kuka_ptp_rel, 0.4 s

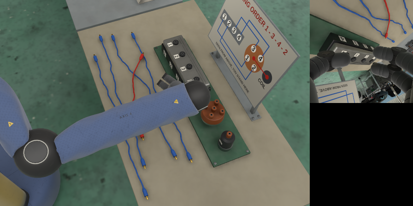R joints -61 39 75 78 -77 16 -27, 105 -971 220, 64 14 -76, 39 79 47, 33, tips 0 -29 159, 15 27 160, -15 27 160. Torso joints 930. Base. Camera -581 -921 1251, 52 2 -85, 3 -100 -1

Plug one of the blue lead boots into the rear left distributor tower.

PTP_REL {A1 -1.93, A2 -0.40, A3 -0.53, A4 0.51, A5 -0.85, A6 -2.29, A7 15.08}
GRIP(33.3)
